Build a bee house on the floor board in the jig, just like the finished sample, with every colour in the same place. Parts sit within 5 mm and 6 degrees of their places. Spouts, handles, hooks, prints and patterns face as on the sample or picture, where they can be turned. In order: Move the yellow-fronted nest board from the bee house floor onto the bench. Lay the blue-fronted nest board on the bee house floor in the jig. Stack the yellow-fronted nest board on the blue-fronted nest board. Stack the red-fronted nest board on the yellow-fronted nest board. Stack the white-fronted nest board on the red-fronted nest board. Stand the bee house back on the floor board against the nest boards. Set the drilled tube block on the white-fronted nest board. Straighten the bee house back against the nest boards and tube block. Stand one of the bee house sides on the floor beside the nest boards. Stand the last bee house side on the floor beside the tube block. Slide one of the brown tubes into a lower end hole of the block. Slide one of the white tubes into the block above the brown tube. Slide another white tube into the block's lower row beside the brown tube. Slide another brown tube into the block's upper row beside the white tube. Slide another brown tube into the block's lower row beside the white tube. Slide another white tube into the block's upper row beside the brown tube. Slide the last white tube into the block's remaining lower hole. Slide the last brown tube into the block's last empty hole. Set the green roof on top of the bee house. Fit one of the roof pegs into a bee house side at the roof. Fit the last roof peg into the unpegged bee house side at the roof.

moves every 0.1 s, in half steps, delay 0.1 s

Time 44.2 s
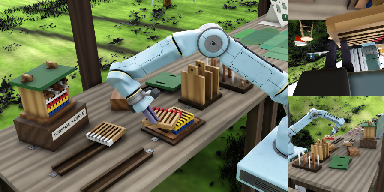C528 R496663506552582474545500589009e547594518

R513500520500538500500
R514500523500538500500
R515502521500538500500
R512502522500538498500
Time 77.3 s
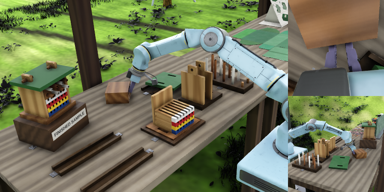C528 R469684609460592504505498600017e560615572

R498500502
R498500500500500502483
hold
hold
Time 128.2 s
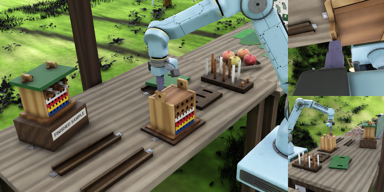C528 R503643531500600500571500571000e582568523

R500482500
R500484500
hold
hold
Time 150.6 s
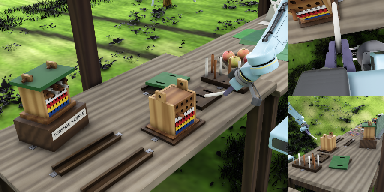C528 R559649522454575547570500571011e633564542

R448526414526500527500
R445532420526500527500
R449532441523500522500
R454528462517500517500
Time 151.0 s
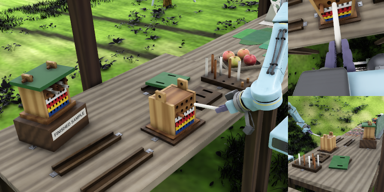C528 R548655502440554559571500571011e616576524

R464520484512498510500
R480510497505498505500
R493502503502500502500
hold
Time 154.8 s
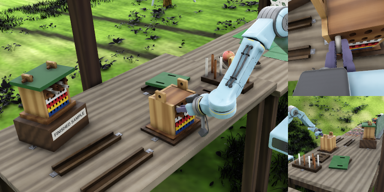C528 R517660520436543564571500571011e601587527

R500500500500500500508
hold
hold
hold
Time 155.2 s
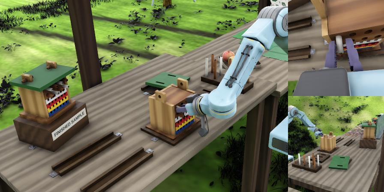C528 R517660520436543564570500571019e601587527

hold
R498500498
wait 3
R505500495
R515500486
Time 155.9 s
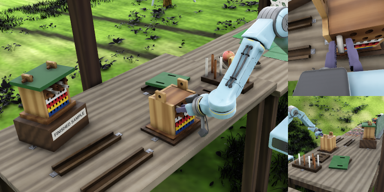C528 R517660520436543564571500571019e601587527

R529498471
R541498460
R553496462498500498500
R561494476495500495500e526476504
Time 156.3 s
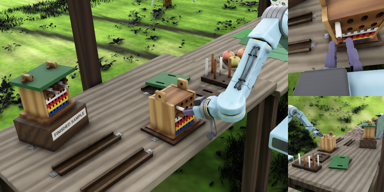C528 R524659513436543564570500571019e603586524

R571488510490500488500
R574484543485502483500
R576482564479502480500
R577482574477500478500
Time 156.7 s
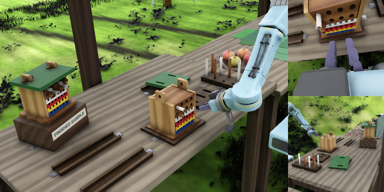C528 R539657517441554559571500571019e612578530

R574482578477500478500
R574484580476500476500
R571488581476500476500
R567488584476500474500
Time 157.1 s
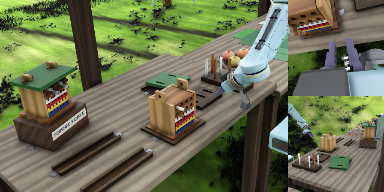C528 R556653534451573548571500571019e630565545

R563490582476500474500
R559490581476500476500
R556494578476502476500
R550496577478502476500
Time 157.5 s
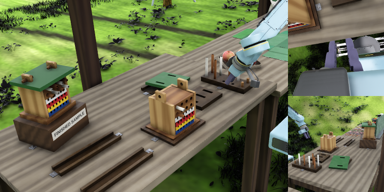C528 R569651552467588533570500571019e650559551

R546496575477500478500
R546496577475500478500
R543498580476500476500
R542500588476498474500
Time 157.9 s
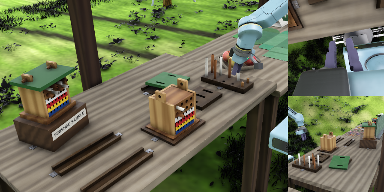C528 R580650570483597517571501570019e658558552

R543502593474498473500
R542506597474498473500
R538508598474498473500
R534510597474500473500
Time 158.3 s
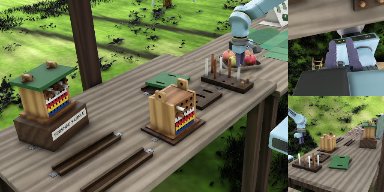C528 R590651591503600497571500571019e654559560

R532512597476500476500
R530514598476498476500
R527518594478498476500
R519524578481500481500
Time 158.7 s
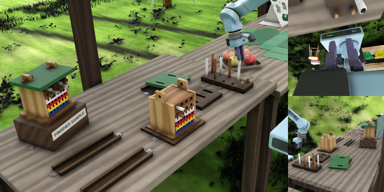C528 R597654612521595478570500571019e644564577

R513526553486500485500
R509522528
R504516513498500498500
hold
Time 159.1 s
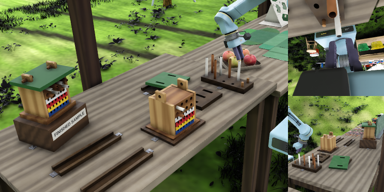C528 R600659622530591470571500571019e637570590

hold
hold
hold
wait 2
R498500500
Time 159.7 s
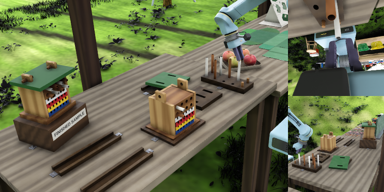C528 R600659622530591470571500571019e637571590

hold
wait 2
R500504500
R500510502498500498500
R500516502
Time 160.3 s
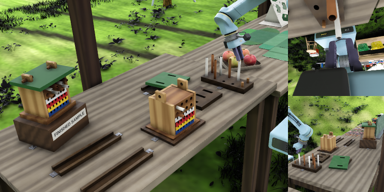C528 R599659622530591470570500571019e636571590

R500522502
R500526500
R500526502
R500518500
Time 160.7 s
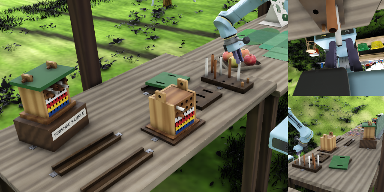C528 R599664623531590470570500571019e634573592

R500510500
R500506500
R500502500
hold
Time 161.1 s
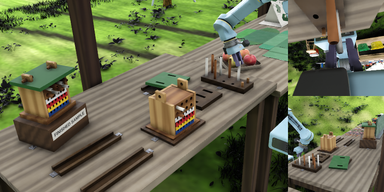C528 R599667623531590470570500571019e634574594

R500500500500500500490
R500500500
hold
hold
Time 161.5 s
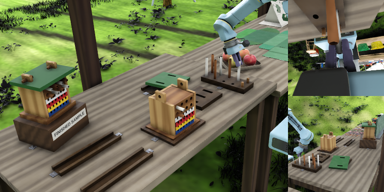C528 R599667623531590470570500571011e634574593

hold
R500500500500500500497
hold
hold
R500494500
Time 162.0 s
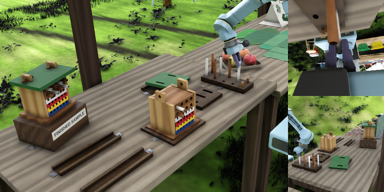C528 R599667623531590470570500571011e634574593

R500484500
R500464498
R499448494502500502500
R493448472507500507500
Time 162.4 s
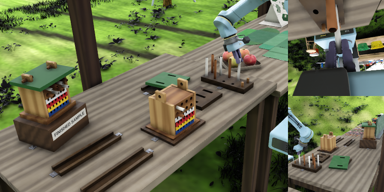C528 R599660622530591470571500571011e636571590

R484456449514500513500
R477476423519500519500
R469494406524500524500
R467504397526500525500
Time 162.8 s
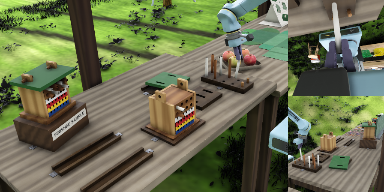C528 R595654610520596481570500571011e642565580

R467506397526500525500
R467508399526500527500
R466510401524500526500
R465512399524500526500
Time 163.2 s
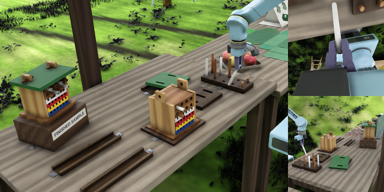C528 R587656585498600503570500571011e652559560

R464512401524500524500
R467510409522500524500
R469508420521502522500
R470508424519502519500
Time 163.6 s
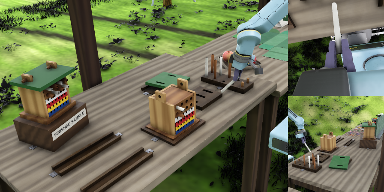C528 R579658565480596520570499571011e653558554

R470510424519500519500
R470510426519500519500
R469510422521502522500
R462510412522502524500
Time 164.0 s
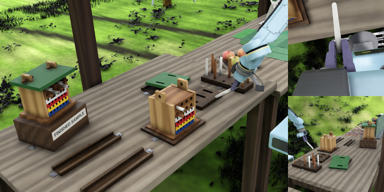C528 R573660550468589532570499571011e649559551

R459510406524500526500
R456512403526500527500
R454512403526500527500
R452512402526500527500
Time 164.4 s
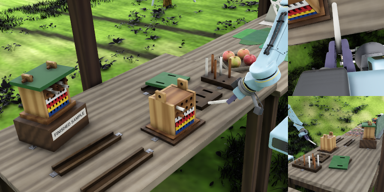C528 R564662529453574547570499571011e634564543

R449512404526500527500
R447512408526500527500
R448512426524500524500
R449510443521498520500
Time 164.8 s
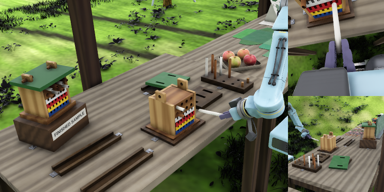C528 R553665508440553560571500571011e617575525

R461506469514498513500
R475504492505500507500
R488502500501500504500
R496500501
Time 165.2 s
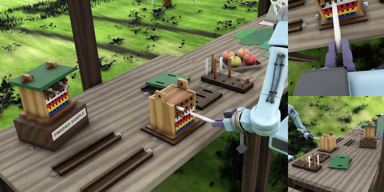C528 R545666502436542564571500571011e611584514

hold
hold
R497502504
R493502507
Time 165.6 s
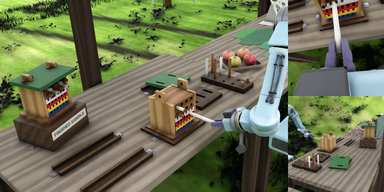C528 R545666502436542564570500571011e611584514

R486502512498500498500
R479502515
R476500520
R478500521
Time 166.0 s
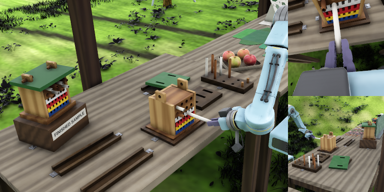C528 R542667505436543564570500571011e610584515

R483500517
R487500514
R488500512
R490500510
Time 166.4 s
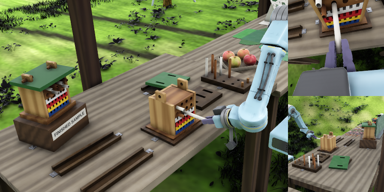C528 R538667509436543564570500571011e608584518

R493500505
R495500503
hold
R500500502
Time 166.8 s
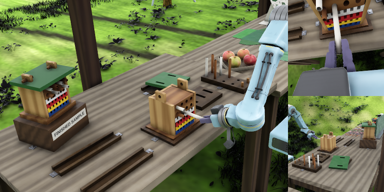C528 R537667510436543564570500571011e608584518

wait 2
R495500503
R490500509
R483500517
R478500525
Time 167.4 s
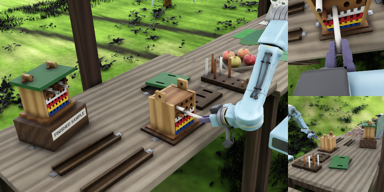C528 R536667511436543564570500571011e607585519

R471500527
R469500529
R468500531
R470502531
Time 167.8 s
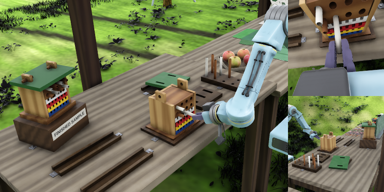C528 R530667517436543564570500571011e605585522

R473502528
R474500524
R481500519
R488500512
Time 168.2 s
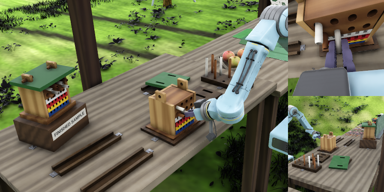C528 R524667523436543564570500571011e602586525

R493500507
hold
hold
R500498500
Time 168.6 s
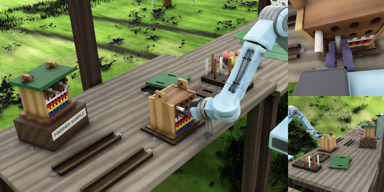C528 R522667525436543564570500571011e602587526

hold
hold
R500500500500500500508
hold
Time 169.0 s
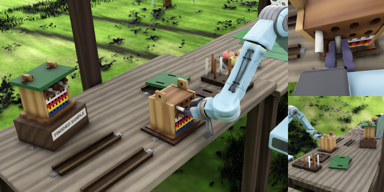C528 R522667525436543564570500571011e602587526

hold
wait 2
R498500500
hold
hold
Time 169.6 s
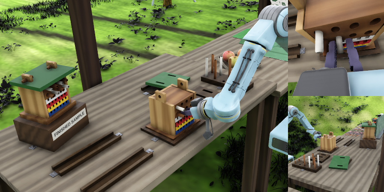C528 R522667525436543564570500571019e602587526

R500500498
hold
hold
R505500495e499500506
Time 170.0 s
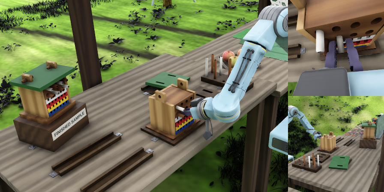C528 R522667525436543564570500571019e602587526

R514500488e502498500
R527500474
R541498460
R553498462498500498500
